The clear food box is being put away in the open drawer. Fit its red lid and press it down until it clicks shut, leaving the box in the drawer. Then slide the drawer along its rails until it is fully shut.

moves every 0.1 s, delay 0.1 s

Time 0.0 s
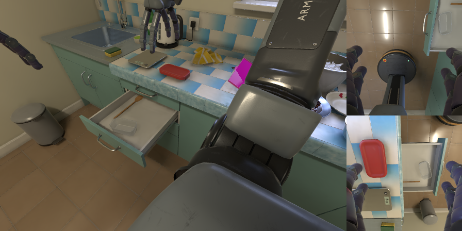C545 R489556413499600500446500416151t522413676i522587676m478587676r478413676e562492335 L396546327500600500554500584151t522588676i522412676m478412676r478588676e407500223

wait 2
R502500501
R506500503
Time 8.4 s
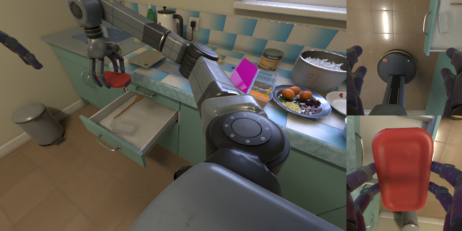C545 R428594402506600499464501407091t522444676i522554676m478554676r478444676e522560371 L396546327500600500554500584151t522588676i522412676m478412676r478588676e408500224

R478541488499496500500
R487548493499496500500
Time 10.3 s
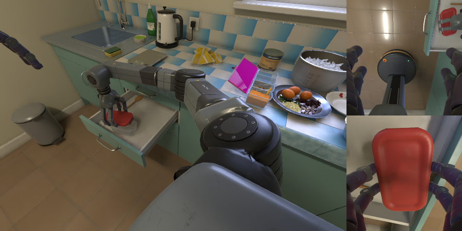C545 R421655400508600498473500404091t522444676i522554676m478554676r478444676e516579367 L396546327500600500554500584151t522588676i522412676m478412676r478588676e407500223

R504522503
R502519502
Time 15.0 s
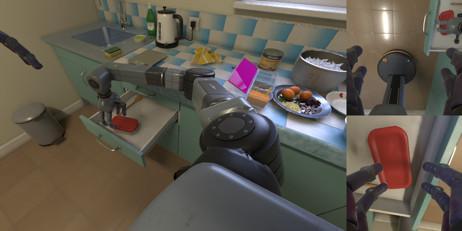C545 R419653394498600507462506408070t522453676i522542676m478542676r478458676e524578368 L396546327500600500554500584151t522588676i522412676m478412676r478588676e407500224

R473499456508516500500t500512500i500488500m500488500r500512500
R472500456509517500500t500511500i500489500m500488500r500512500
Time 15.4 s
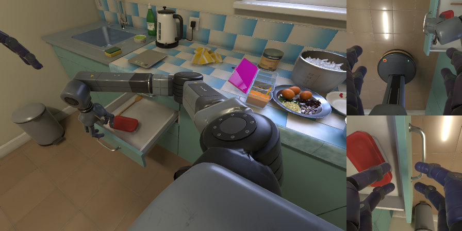C545 R407653375502598520440517422040t522468676i522528676m478528676r478472676e514581366 L396546327500600500554500584151t522588676i522412676m478412676r478588676e407500224

R473502457508517498500t500511500i500494500m500495500r500505500e455505485
R474506458508516498500t500510500i500495500m500495500r500505500e454507481
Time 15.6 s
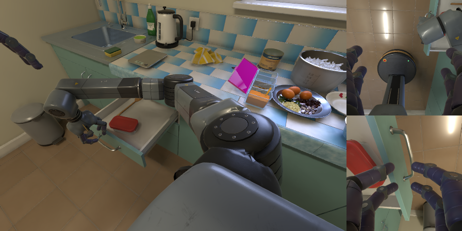C545 R401653366506596526430522432026t522476676i522521676m478521676r478479676e506582364 L396546327500600500554500584151t522588676i522412676m478412676r478588676e407500223

R477517464508515498500t500504500i500496500m500497500r500503500
R482528472507515497500t500501499i500496499m500496499r500504499
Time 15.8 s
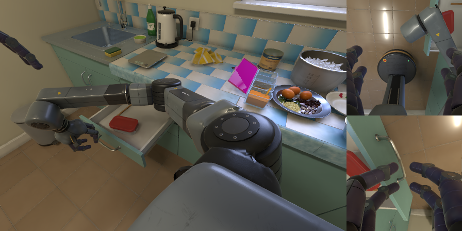C545 R396655357511595531423527442018t522482676i522519676m478519676r478481676e495584360 L396546327500600500554500584151t522588676i522412676m478412676r478588676e407499224

R490541483507515497500t500507497i500488495m500487495r500513495
R495548492507514497500t500503500i500496499m500496499r500504499
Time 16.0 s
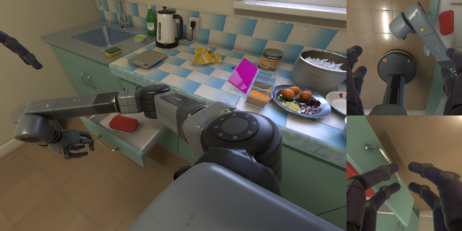C545 R392662352517593534418532453015t522482675i522516675m478516675r478484675e486587354 L396546327500600500554500584151t522588676i522412676m478412676r478588676e407499224

R498550497504509498500t500506498i500492497m500491497r500508497
R500547500502503500500t500497502i500506503m500506503r500494503
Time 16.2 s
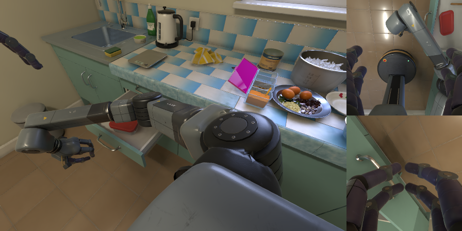C545 R392673351524590536414537464006t522486674i522511673m478511674r478489673e480590348 L396546327500600500554500584151t522588676i522412676m478412676r478588676e407500223

R505540507
R510532514500500501500
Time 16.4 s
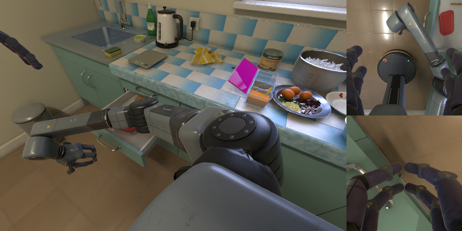C545 R392683351525590537414538466007t522486675i522512674m478512674r478488674e478594344 L396546327500600500554500584151t522588676i522412676m478412676r478588676e408499224

R513520521
R515510523
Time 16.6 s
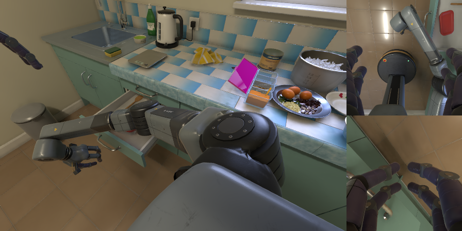C545 R395690356525590537414538466013t522484676i522516676m478516676r478484676e480597344 L396546327500600500554500584151t522588676i522412676m478412676r478588676e407499223

R517503527r500499500
R520500531
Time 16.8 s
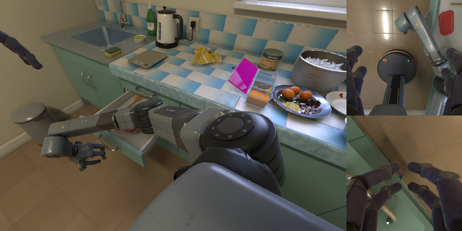C545 R397691359524590537414537466013t522484676i522516676m478516676r478487675e481597345 L396546327500600500554500584151t522588676i522412676m478412676r478588676e407500223

R526501542r500495501
R529500547r500493502
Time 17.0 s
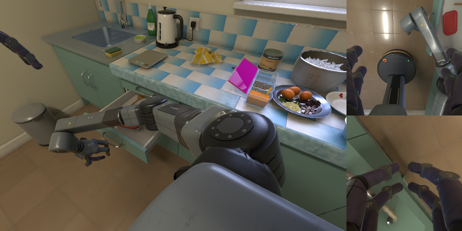C545 R402691367524590537414537466014t522484676i522516676m478516676r478488675e486596349 L396546327500600500554500584151t522588676i522412676m478412676r478588676e408500224

R532500550
R532500550r500492502
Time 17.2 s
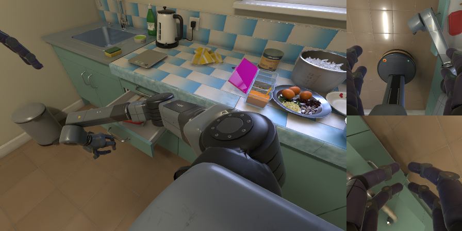C545 R408691376524590537414537466014t522484676i522516676m478516676r478488675e491595352 L396546328500600500554500584151t522588676i522412676m478412676r478588676e407500224

R532500549r500492502
R532500549r500492502
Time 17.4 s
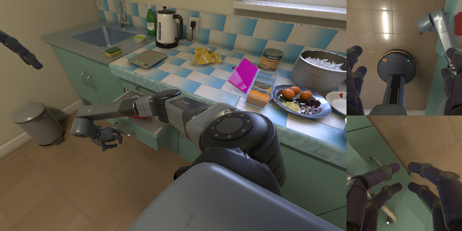C545 R415691387524590537414537466014t522484676i522516676m478516676r478486675e497594356 L396546328500600500554500584151t522588676i522412676m478412676r478588676e407500224

R532499549r500492502
R532499549r500491502
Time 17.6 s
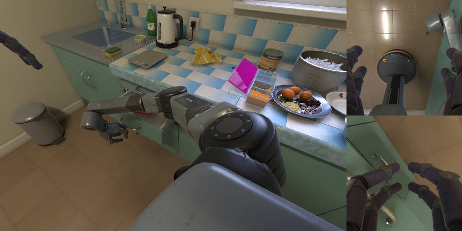C545 R423691400524590537414537466014t522484676i522516676m478516676r478486675e505592360 L396546327500600500554500584151t522588676i522412676m478412676r478588676e407500223

R531499547
R530499545
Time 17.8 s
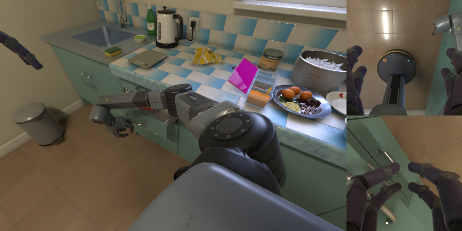C545 R428691407524590537414537465014t522484676i522516676m478516676r478485676e507591361 L396546327500600500554500584151t522588676i522412676m478412676r478588676e407500223

R527499541r500492502
R524499536500500500500
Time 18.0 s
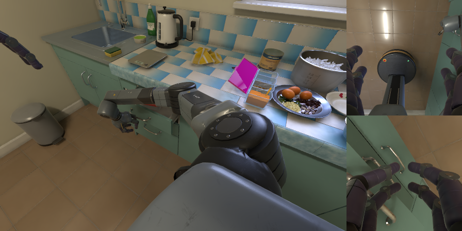C545 R434691416524590537414537466014t522484676i522516676m478516676r478484676e511590362 L396546327500600500554500584151t522588676i522412676m478412676r478588676e407500223

R521499531
R518499527
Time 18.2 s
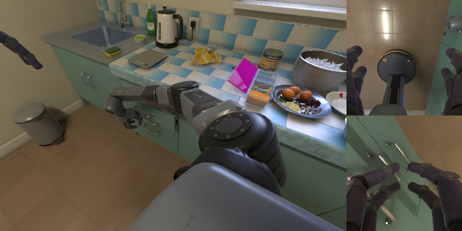C545 R438691423524590537414537465014t522484676i522516676m478516676r478482677e513589363 L396546327500600500554500584151t522588676i522412676m478412676r478588676e407500223

R515499522
R513499518r500495501
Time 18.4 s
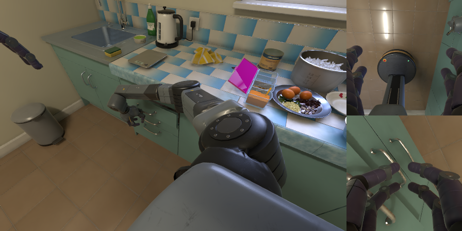C545 R441691429524590537414537465014t522484676i522516676m478516676r478482677e514589363 L396546327500600500554500584151t522588676i522412676m478412676r478588676e407500223

R510499514
R508499511r500496500
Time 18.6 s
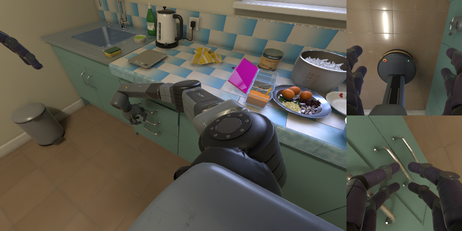C545 R444691432524590537414537465014t522484676i522516676m478516676r478481677e515588363 L396546327500600500554500584151t522588676i522412676m478412676r478588676e407500223

R505499507r500501499
R504500506r500503499
